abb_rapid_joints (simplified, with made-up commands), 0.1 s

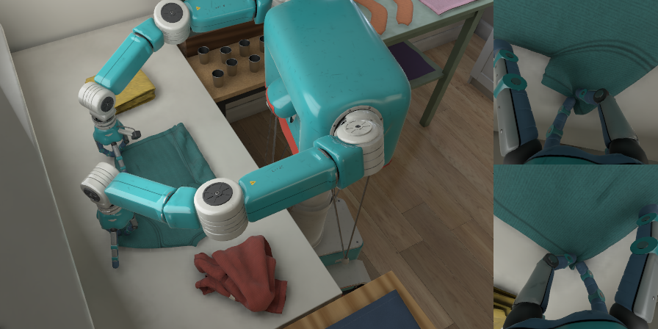R joints 94 20 -98 46 108 -73 30, 591 -92 793, 0 -1 -100, 98 22 0, 4, tips 0 -8 123, 96 0 108, 0 9 124, -96 0 108. L joints 85 33 -83 58 -87 78 -152, 594 178 794, 1 0 -100, -98 22 -1, 6, tips 0 9 123, 97 0 108, 0 -10 124, -96 0 109. Torso joints 355. Base. Camera 431 798 1799, -15 -59 -79, -97 24 1
T_ROB_R: MoveAbsJ [94.0,19.6,-98.2,46.4,108.4,-73.0,29.5], v10, fine, tool0;
T_ROB_R: g_MoveTo 4.1;
T_ROB_R: Set_thumb [0.0,-8.2,122.8];
T_ROB_R: Set_index [96.2,0.0,108.0];
T_ROB_R: Set_middle [0.0,9.3,123.7];
T_ROB_R: Set_ring [-96.0,0.0,108.4];
T_ROB_L: MoveAbsJ [85.0,33.5,-83.1,58.1,-86.6,77.8,-151.6], v10, fine, tool0;
T_ROB_L: g_MoveTo 6.0;
T_ROB_L: Set_thumb [0.0,9.2,123.1];
T_ROB_L: Set_index [96.7,0.0,108.2];
T_ROB_L: Set_middle [0.0,-10.2,123.9];
T_ROB_L: Set_ring [-95.9,0.0,108.8];
Set_torso [355.3];
Set_base [0.0,0.0,0.0];

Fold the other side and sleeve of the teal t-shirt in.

T_ROB_R: MoveAbsJ [93.8,20.2,-98.4,47.8,108.1,-72.4,30.3], v60, fine, tool0;
T_ROB_R: g_MoveTo 0.0;
T_ROB_R: Set_thumb [0.0,-4.2,122.8];
T_ROB_R: Set_index [95.5,0.0,108.6];
T_ROB_R: Set_middle [0.0,3.3,122.7];
T_ROB_R: Set_ring [-96.0,0.0,108.3];
T_ROB_L: MoveAbsJ [84.9,33.9,-83.2,59.0,-86.7,77.7,-151.0], v40, fine, tool0;
T_ROB_L: g_MoveTo 0.4;
T_ROB_L: Set_thumb [0.0,4.2,123.0];
T_ROB_L: Set_index [96.7,0.0,108.3];
T_ROB_L: Set_middle [0.0,-3.2,122.9];
T_ROB_L: Set_ring [-95.6,0.0,109.2];
